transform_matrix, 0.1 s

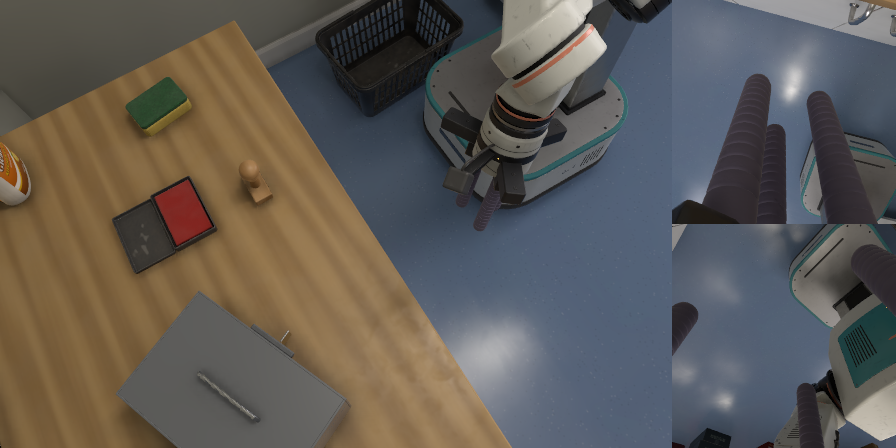R 434 3 241, 0 0 -100, 0 -100 0, 116. L 617 487 126, 26 12 -96, 44 -90 1, 32. Camera 874 705 814, -11 -39 -91, -87 49 -10
right matrix: 1.000 -0.004 0.002 0.434 -0.004 -1.000 0.004 0.003 0.002 -0.004 -1.000 0.241; gripper: 0.116
left matrix: 0.858 0.444 0.259 0.617 0.427 -0.896 0.122 0.487 0.287 0.006 -0.958 0.126; gripper: 0.032

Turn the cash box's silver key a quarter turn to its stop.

right matrix: 1.000 -0.004 0.003 0.434 -0.004 -1.000 0.005 0.003 0.003 -0.005 -1.000 0.241
left matrix: 0.768 0.547 0.333 0.651 0.526 -0.835 0.160 0.481 0.366 0.053 -0.929 0.122
